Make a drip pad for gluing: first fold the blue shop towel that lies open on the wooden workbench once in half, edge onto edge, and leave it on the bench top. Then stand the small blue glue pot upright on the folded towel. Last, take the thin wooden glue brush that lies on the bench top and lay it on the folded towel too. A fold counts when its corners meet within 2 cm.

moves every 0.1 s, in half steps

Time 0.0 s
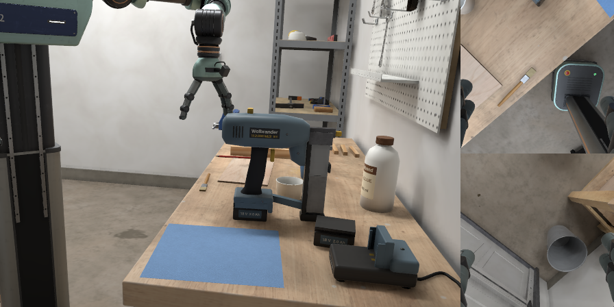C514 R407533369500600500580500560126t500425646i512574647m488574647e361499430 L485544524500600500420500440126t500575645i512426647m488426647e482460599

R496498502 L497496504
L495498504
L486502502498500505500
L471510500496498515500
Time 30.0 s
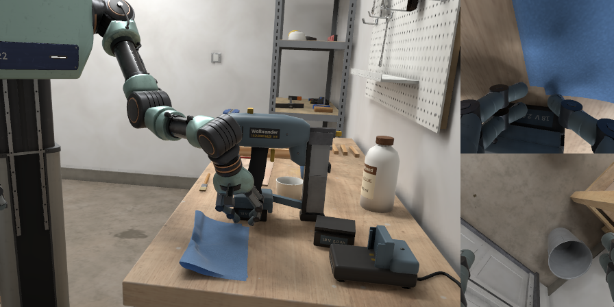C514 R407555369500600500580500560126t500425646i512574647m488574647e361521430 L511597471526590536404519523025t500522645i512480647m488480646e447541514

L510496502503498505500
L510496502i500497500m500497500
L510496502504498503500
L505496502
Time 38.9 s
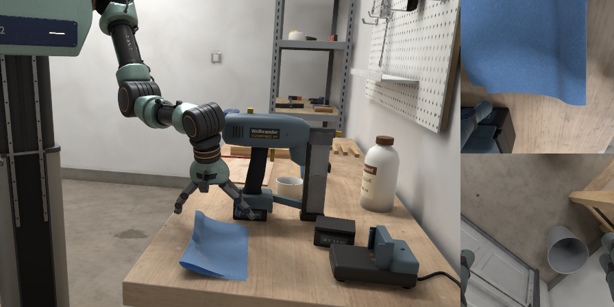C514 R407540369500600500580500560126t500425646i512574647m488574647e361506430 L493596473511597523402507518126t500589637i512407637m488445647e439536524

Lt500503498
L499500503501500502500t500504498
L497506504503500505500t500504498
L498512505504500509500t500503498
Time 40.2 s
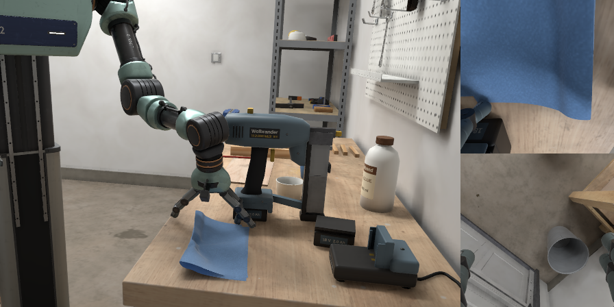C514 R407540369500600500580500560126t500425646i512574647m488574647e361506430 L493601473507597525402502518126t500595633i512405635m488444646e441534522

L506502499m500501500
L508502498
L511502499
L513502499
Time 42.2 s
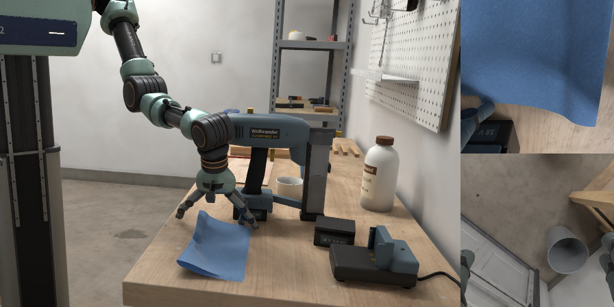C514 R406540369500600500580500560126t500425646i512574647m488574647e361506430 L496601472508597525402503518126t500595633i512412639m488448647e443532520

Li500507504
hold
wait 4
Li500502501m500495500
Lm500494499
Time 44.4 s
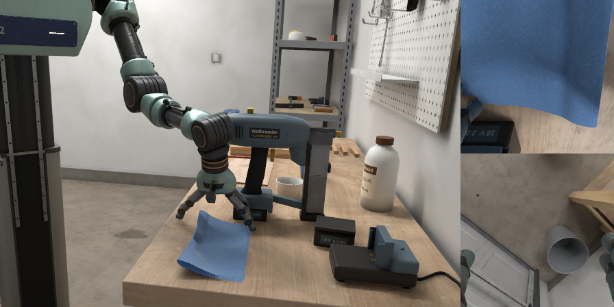C514 R407540369500600500580500560126t500425646i512574647m488574647e361506430 L496601472508597524402503518126t500595633i512418644m488433646e443532520

hold
Li500505502
Li500504501
Li500503501
Li500505502
L497500504i500506503
L497496504i500505503
L497490504
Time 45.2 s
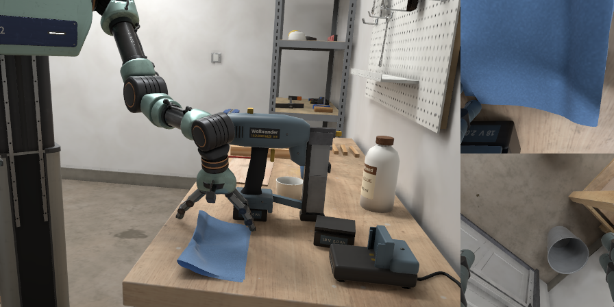C514 R407540369500600500580500560126t500425646i512574647m488574647e361506430 L496601472507597525402503518126t500595633i512419643m488433646e443532520

L498484505i500503502
L499482503i500501500
L499486503i500498499
hold
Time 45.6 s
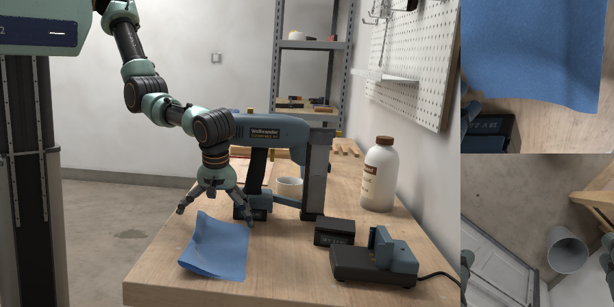C514 R407540369500600500580500560126t500425646i512574647m488574647e361506430 L496598472507597525402502518126t500595633i512422645m488433646e443532521

hold
Li500498499m500501500
Li500496498m500509502
hold
Lm500509502
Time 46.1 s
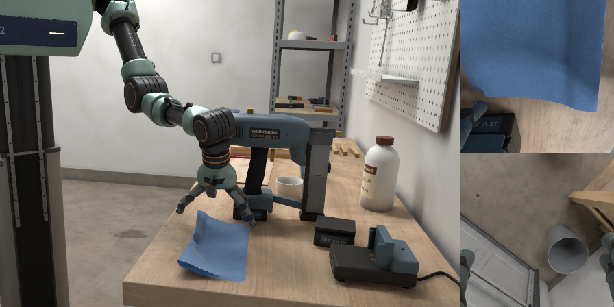C514 R407540369500600500580500560126t500425646i512574647m488574647e361506430 L496598472506597525402502518126t500595633i512417643m488440648e444532521

Lm500507501
hold
Lm500504500
Lm500503500
Lm500503500
Lm500503500
hold
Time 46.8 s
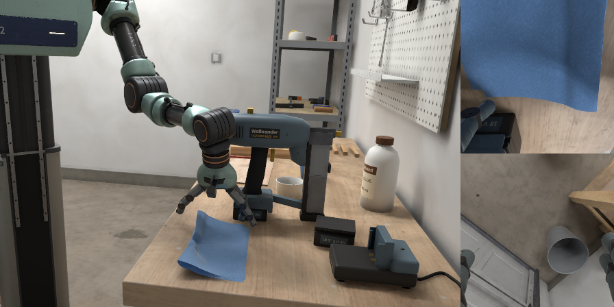C514 R407540369500600500580500560126t500425646i512574647m488574647e361506430 L496598472506597525402502518126t500595633i512417642m488449649e444532521

Lm500502499
Lm500502499
L496498502t500500501m500502500
L493498499500492500500t500499501m500503500
L489500496500484500500
L491502495500488500500t500501499m500502499
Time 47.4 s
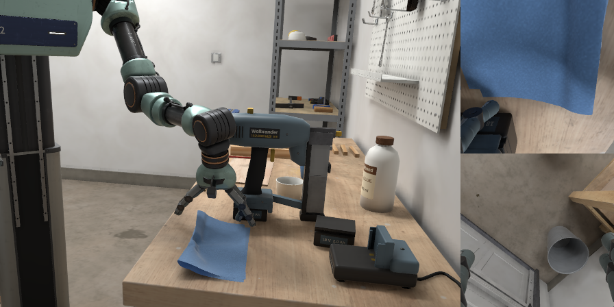C514 R407540369500600500580500560126t500425646i512574647m488574647e361506430 L495598472505597525401502513126t500594634i512417642m488452648e444532520

L496506500t500501500m500502499
L498506501t500499500m500502499
L499508503t500499500m500502499
L499508503t500501500
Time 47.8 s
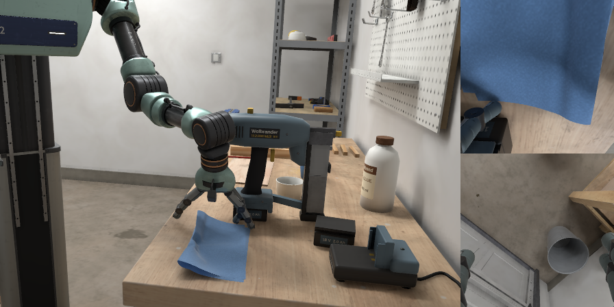C514 R407540369500600500580500560126t500425646i512574647m488574647e361506430 L495600471504597526401502511126t500594634i512417642m488455647e444531519

L499508503t500499501
Lt500499501
Lt500502498m500500501
Lt500502499
Lt500501500m500501502
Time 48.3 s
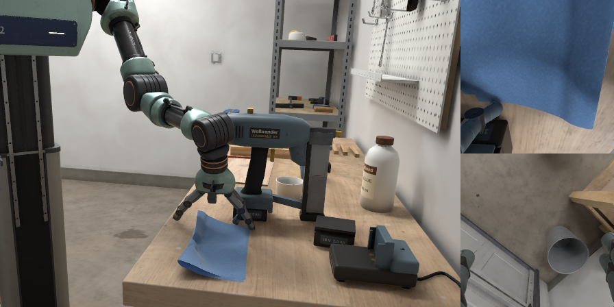C514 R407540369500600500580500560126t500425646i512574647m488574647e361506430 L495601471505597526401503510126t500596633i512417642m488456646e444531519

Lt500500499m500494500
Lt500502499m500492500
hold
Lt500501500m500492500
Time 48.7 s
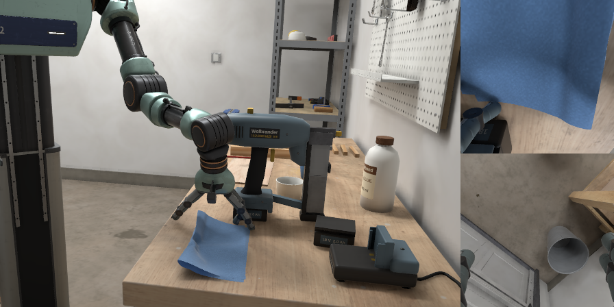C514 R406540369500600500580500560126t500425646i512574647m488574647e361506430 L495601471505597526401503510126t500598632i512417642m488454646e444531519

Lt500501499m500492500
Lt500502499m500492500
Lm500492499
Lm500492499
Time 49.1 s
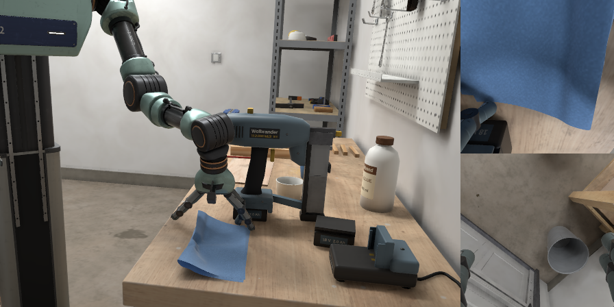C514 R407540369500600500580500560126t500425646i512574647m488574647e361506430 L495601471505597526401503510126t500599631i512416642m488449646e444531519

Lt500502499m500492499
Lt500500499m500493499
Lt500499501i500501500m500496500
Lm500499501
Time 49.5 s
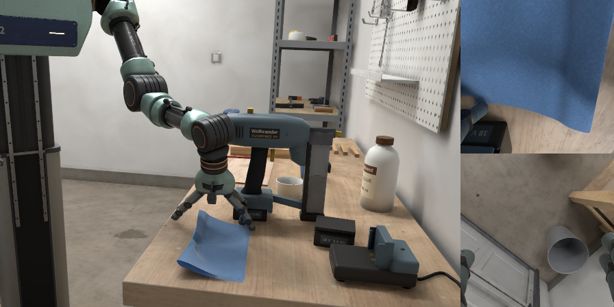C514 R407540369500600500580500560126t500425646i512574647m488574647e361506430 L495601471505597525401502511126t500599631i512416642m488440645e444531519

Lt500499500m500502501
Lt500500499i500502501m500503501
L499494503t500500499m500505502
L498488501t500498501i500501501m500506502
L496486497500492500500t500497502m500504501
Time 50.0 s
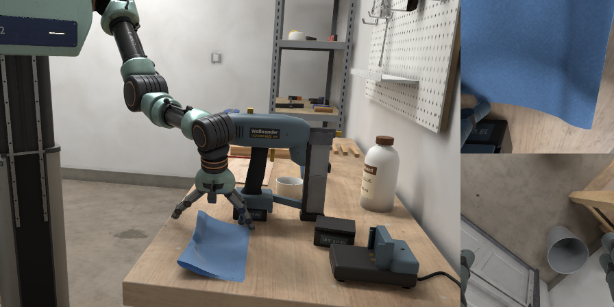C514 R407540369500600500580500560126t500425646i512574647m488574647e361506430 L495600471505597526401502511126t500598631i512417642m488444647e444531519

L497488493498486501500m500499500
L497492488498482501500
L498496490498484501500
L497502493500490500500
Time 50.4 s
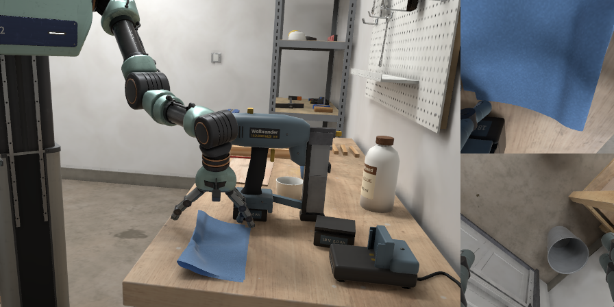C514 R407540369500600500580500560126t500425646i512574647m488574647e361506430 L495599469501597525400502499126t500595633i512417643m488444647e445529517

L497508499500496500500
L498510501
L499508503m500499500
L499506503
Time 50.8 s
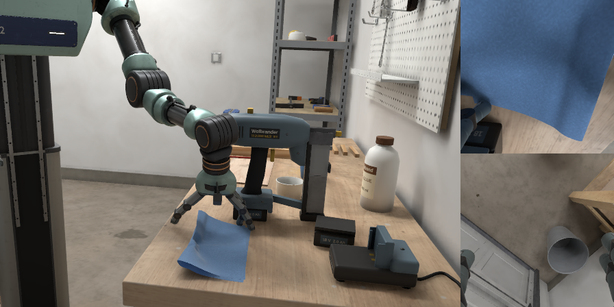C514 R407540369500600500580500560126t500425646i512574647m488574647e361506430 L494601468501597525400502497126t500595633i512417643m488444647e446528516

Lm500497500
Lm500497499
Lm500496499
Lm500495499
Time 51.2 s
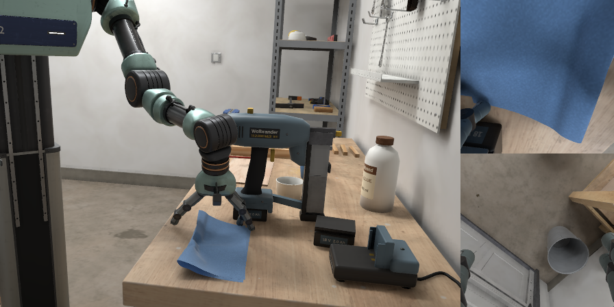C514 R406540369500600500580500560126t500425646i512574647m488574647e361506430 L495601468502597525400503497126t500595633i512417643m488442646e446528516

Lm500496500
Lm500498501
Lm500501501
Lm500505502
Lm500507501
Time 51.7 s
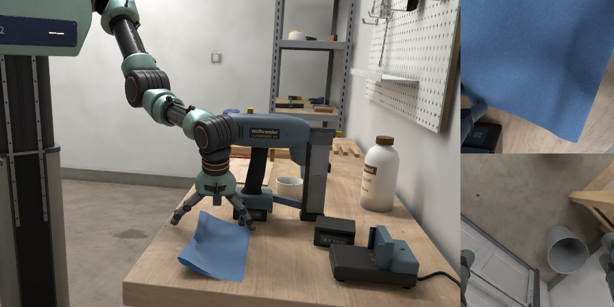C514 R407540369500600500580500560126t500425646i512574647m488574647e361506430 L495601468502597525400503497126t500595633i512416642m488440646e446528516

Lm500501501
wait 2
Lm500499501
Lm500498500
Lm500497500
Lm500495499
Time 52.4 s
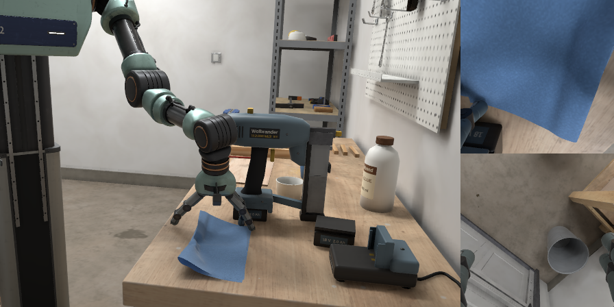C514 R406540369500600500580500560126t500425646i512574647m488574647e361506430 L495601468502597525400503497126t500595633i512417642m488439647e446528516

Lm500494499
Lm500493498
L498502505m500494499
hold
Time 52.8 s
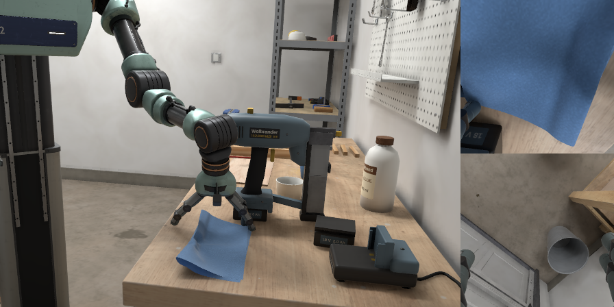C514 R407540369500600500580500560126t500425646i512574647m488574647e361506430 L495601468502597525400503497126t500595633i512416642m488432646e446528516

Lm500499500
Li500502501m500501501
hold
L498498505
L498490505m500501500
L497478504m500501500
L497462499i500501500
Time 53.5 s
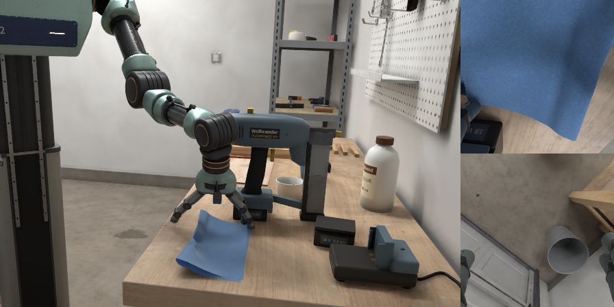C514 R407540369500600500580500560126t500425646i512574647m488574647e361506430 L495599468501597525400502497126t500595633i512417643m488433646e445529516

L496452497i500499499
L497448495i500499499
L497458495i500499500
L497478499
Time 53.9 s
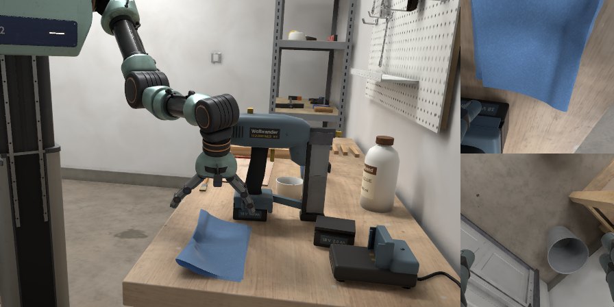C514 R407540369500600500580500560126t500425646i512574647m488574647e361506430 L494590467501597525400502497126t500595633i512417642m488433646e445529516

hold
L499498503
hold
L488498499494504501500t500475513i500515504m500501500
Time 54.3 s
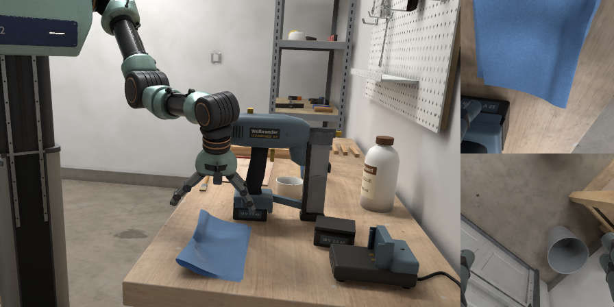C514 R407540369500600500580500560126t500425646i512574647m488574647e361506430 L494589467501597525400502498126t500595633i512417643m488433646e445529516

L465498496484514503500
L447496500478520504500
L443490509475522503500t500491503i500507501
L443486520473522504500t500496500
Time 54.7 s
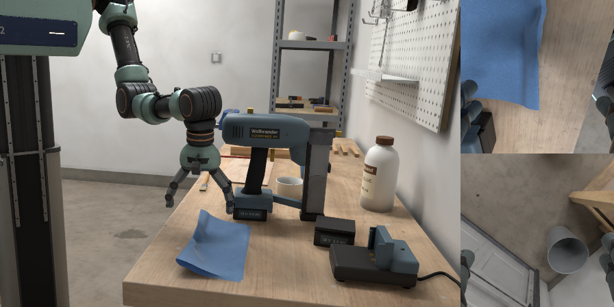C514 R407540369500600500580500560126t500425646i512574647m488574647e361506430 L484588467501600508401500512120t500570646i512432646m488434646e437537524

L446482530475522503500t500497500
L449480542477522502500i500501500
L451478556478522499500t500498501i500504501m500503501
L455476570479524499500t500499500i500501500m500500501
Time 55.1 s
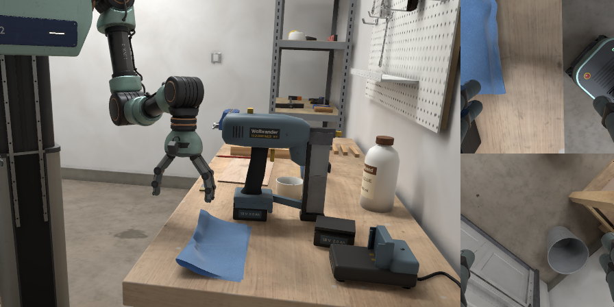C514 R407540369500600500580500560126t500425646i512574647m488574647e361506430 L473584476501600491404503528115t500567646i512435647m488435647e427545541

L458476586484526499500i500499500m500499500
L469482599490524498500m500499500
L483492605499522498500i500499500
L499500606506520499500
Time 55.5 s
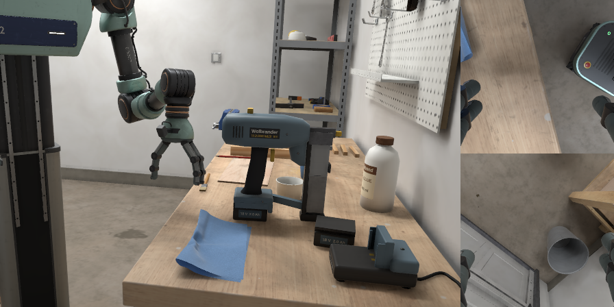C514 R407540369500600500580500560126t500425646i512574647m488574647e361506430 L468581497500599485411507544116t500567646i512434647m488434647e427546567

L514504606513520499500
L528504602519520498500
L541504598522518496500
L556502586521516492500
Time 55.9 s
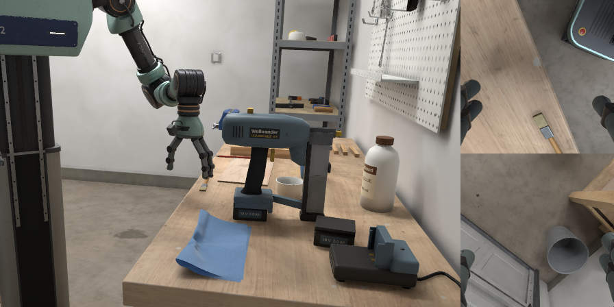C514 R407540369500600500580500560126t500425646i512574647m488574647e361506430 L475582518502600499418502557116t500567646i512434647m488434647e441536590

L571500575522514490500
L582496566523512487500
L586492557520510486500
L590488551517508485500
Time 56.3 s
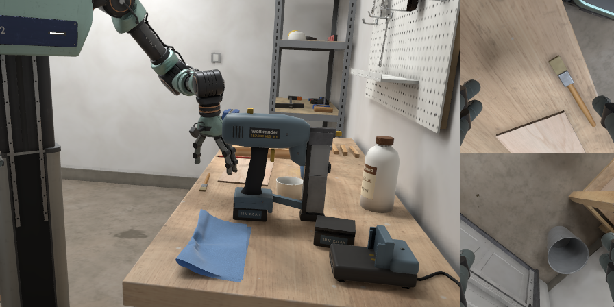C514 R407540369500600500580500560126t500425646i512574647m488574647e361506430 L493581532511598513423500564116t500567646i512434647m488434647e454525597

L594484549517506485500
L593484547517506485500
L591484543515506484500
L592486541511506486500
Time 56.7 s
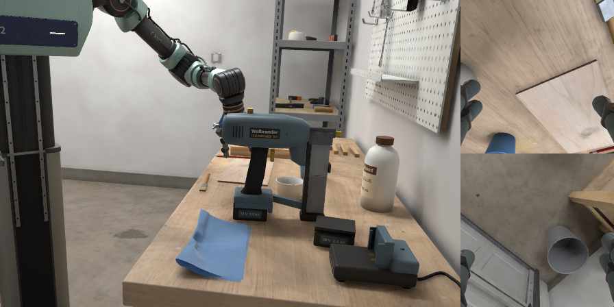C514 R407540369500600500580500560126t500425646i512574647m488574647e361506430 L514579542522595524426500567116t500567646i512434647m488434647e462517598

L596486544510508489500
L596486544510508489500
L594488544510510489500
L591490548508510489500
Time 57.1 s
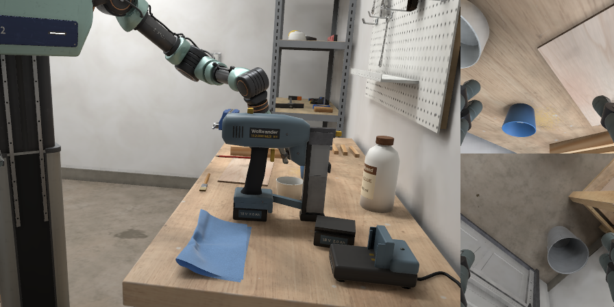C514 R407540369500600500580500560126t500425646i512574647m488574647e361506430 L535577551530591529431500572116t500567646i512434647m488434647e467513596

L590492551507512490500
L586494552507512492500
L584496556507514492500
L573498552506514493500
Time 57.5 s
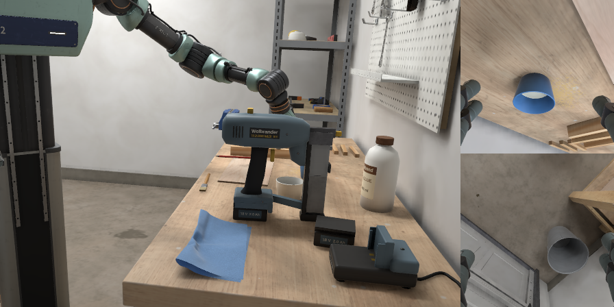C514 R407540369500600500580500560126t500425646i512574647m488574647e361506430 L554576563537588530437500578116t500567646i512434647m488434647e471510594

L560500547506512493500
L540500534505508496500
L515498517
L500496504501502497500
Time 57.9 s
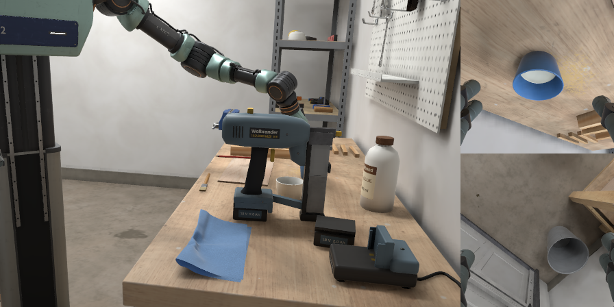C514 R407540369500600500580500560126t500425646i512574647m488574647e361506430 L562576568541586530441499581116t500567646i512434647m488434647e472509593

hold
hold
hold
hold
L495496498
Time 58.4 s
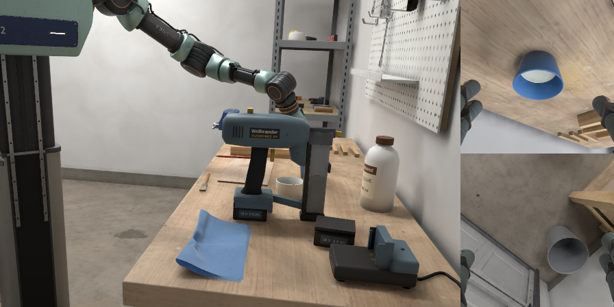C514 R407540369500600500580500560126t500425646i512574647m488574647e361506430 L562576568541586530442500581116t500567646i512434647m488434647e472509593

hold
hold
hold
L510522513500510500500t500492500i500507500m500507500
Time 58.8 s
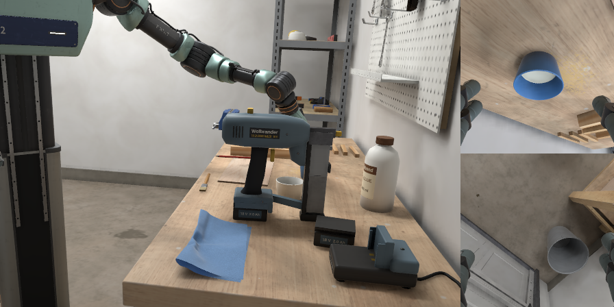C514 R407540369500600500580500560126t500425646i512574647m488574647e361506430 L562577568542586530442500582115t500567646i512434647m488434647e472509593

L523550525498520501500t500488500i500511500m500511500
L528562527498522501500t500489500i500511500m500511500
L529562524498518501500t500493500i500511500m500511500
L525552519500510500500t500496500i500511500m500511500
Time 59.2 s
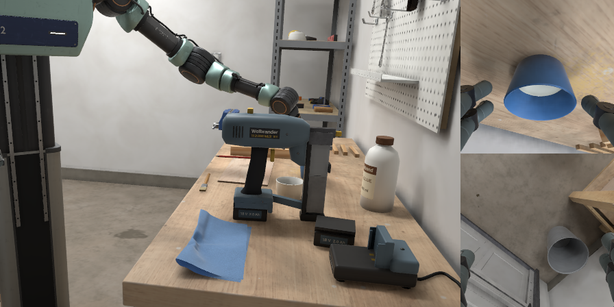C514 R407540369500600500580500560126t500425646i512574647m488574647e361506430 L569590573544587523454500589090t500555646i512448647m488448647e472514588

L518540514t500496500i500511500m500511500
L507520506501502497500t500494500i500511500m500511500
Lt500492500i500512500m500511500
L496496502500500500500t500491500i500511500m500511500
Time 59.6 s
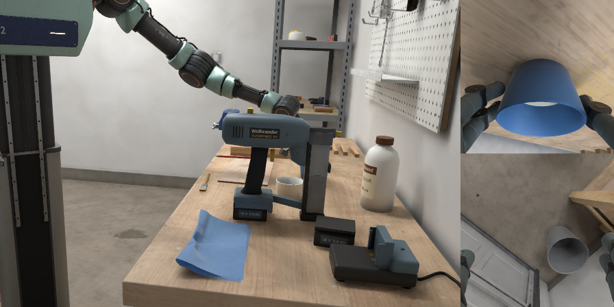C514 R407540369500600500580500560126t500425646i512574647m488574647e361506430 L571595574545586523456500590070t500548646i512461647m488460647e472516582

Lt500491500i500505500m500505500
L496496502t500501500i500501500m500501500
Lt500496500i500504499m500504499
Lt500492500i500508499m500509499
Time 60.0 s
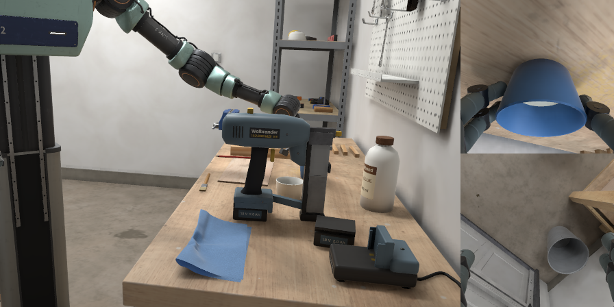C514 R407540369500600500580500560126t500425646i512574647m488574647e361506430 L571595575545587522455500589069t500548646i512462647m488461647e472516582

Lt500490500i500508499
L496492500t500488499i500510498m500511498
L496472502t500488499
L494450501
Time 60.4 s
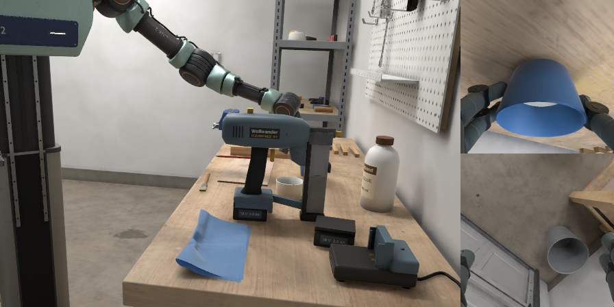C514 R407540369500600500580500560126t500425646i512574647m488574647e361506430 L571591575545587523455500589068t500547645i512463646m488462647e472516584

L477442489499506498500i500510499m500510499
L454444473499514498500
L429460458500520500500
L413478446501524502500
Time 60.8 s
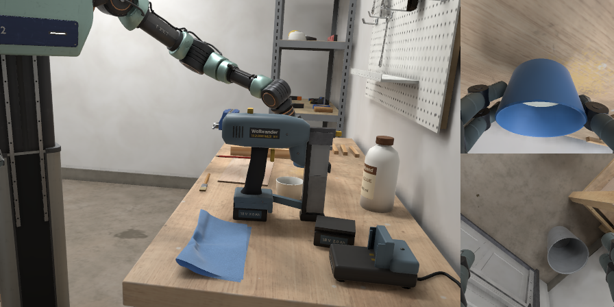C514 R407540369500600500580500560126t500425646i512574647m488574647e361506430 L560582568548586518465500594068t500547645i512463647m488462647e470507598

L404490441501526502500
L404492441498526501500
L403494439498526501500
L403496439498528501500
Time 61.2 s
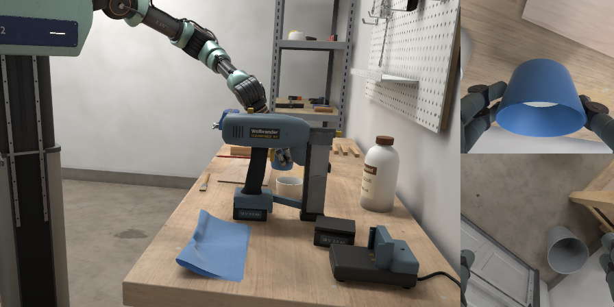C514 R407540369500600500580500560126t500425646i512574647m488574647e361506430 L541582554550586508484500599068t500547645i512463647m488462647e470495607

L406496440500526500500
L406494440500526500500
L408494440498526501500
L409494439501528502500
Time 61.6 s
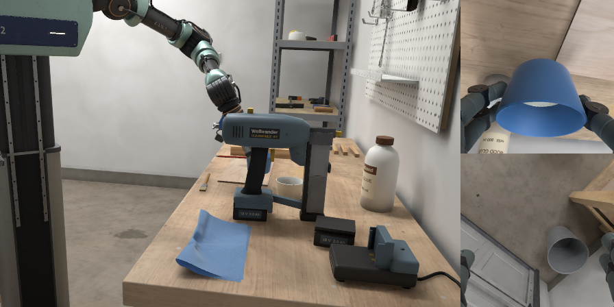C514 R407540369500600500580500560126t500425646i512574647m488574647e361506430 L521581541550586498504500600068t500547645i512463647m488462647e468496610

L409496437501528502500
L410496436500526500500
L411496438497526499500
L410496434498528501500
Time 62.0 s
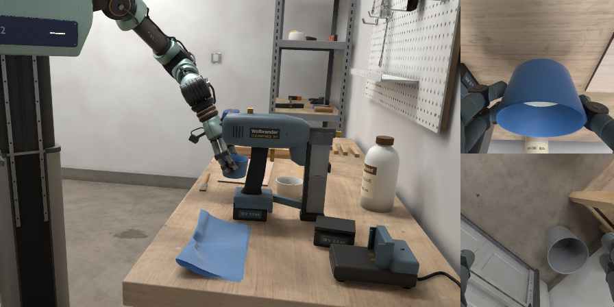C514 R407540369500600500580500560126t500425646i512574647m488574647e361506430 L502581527549586488524500597068t500547645i512463647m488462647e454514610

L411496433500528500500
L417496431500528500500
L420496423500528500500
L428498417500530500500
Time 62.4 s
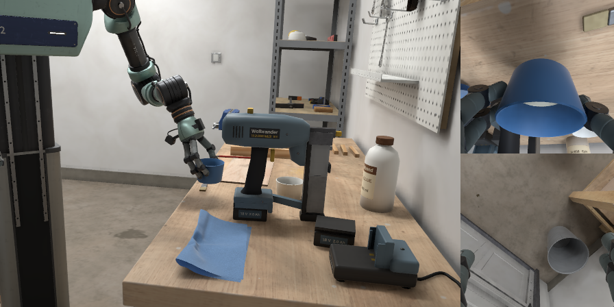C514 R407540369500600500580500560126t500425646i512574647m488574647e361506430 L485580511545587479543500590068t500547645i512463647m488462647e430535599

L441498406500532500500
L454498402500532500500
L469496400498530501500
L481496394498530501500
